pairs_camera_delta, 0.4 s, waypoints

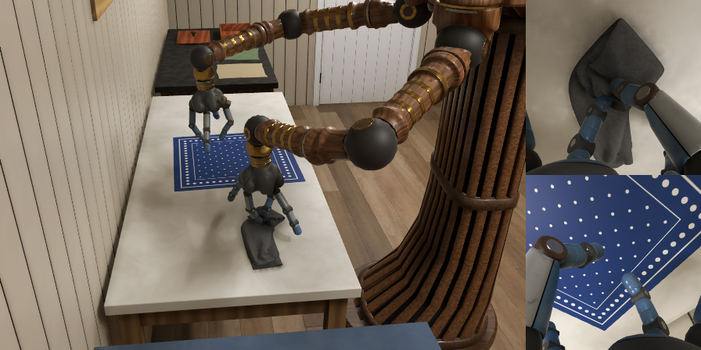R -177 -138 1895, 9 88 47, -100 6 7, 40, tips 0 -29 179, 146 0 157, 0 30 179, -146 0 157. L -1 121 1590, 3 86 51, 68 -39 62, 1, tips 0 8 181, 133 0 167, 0 -13 181, -134 0 167. Base. Camera 1689, 0 -88 -47

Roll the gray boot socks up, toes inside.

R: position x=+0 y=+0 z=+0 rotation rx=-0.1 ry=+0.0 rz=+0.0 grip=+1 index index_x=+0 index_y=+0 index_z=+0 middle middle_x=+0 middle_y=+0 middle_z=+0 ring ring_x=+0 ring_y=+0 ring_z=+0 | L: position x=+7 y=-31 z=-1 rotation rx=-2.8 ry=-1.1 rz=+2.2 grip=-1 thumb thumb_x=+0 thumb_y=-13 thumb_z=-7 index index_x=-12 index_y=+0 index_z=+7 middle middle_x=+0 middle_y=+18 middle_z=-10 ring ring_x=+14 ring_y=+0 ring_z=+8 | base forward=+0 left=+0 turn_left=+0.0
